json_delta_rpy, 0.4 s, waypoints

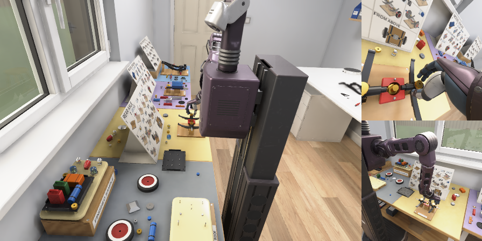R 146 -504 93, 1 0 -100, 80 -60 1, 29, tips 14 16 105, 20 57 106, 5 57 105, -8 34 54, -18 32 49. Base. Camera 166 685 734, 3 -86 -50, -100 -6 3

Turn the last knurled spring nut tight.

{"arm": {"position": {"x": -1.1, "y": -1.2, "z": -0.6}, "rotation": {"roll": 0.0, "pitch": 0.4, "yaw": 28.7}, "grip": 0.30, "thumb": {"thumb_x": -1.8, "thumb_y": 5.2, "thumb_z": -0.6}, "index": {"index_x": 0.0, "index_y": 0.1, "index_z": 0.0}, "middle": {"middle_x": 0.1, "middle_y": -0.2, "middle_z": -0.1}, "ring": {"ring_x": 0.0, "ring_y": 0.0, "ring_z": 2.0}, "little": {"little_x": 0.0, "little_y": 0.3, "little_z": 0.6}}, "base": {"forward": 0.1, "left": -0.2, "turn_left": 0.0}}
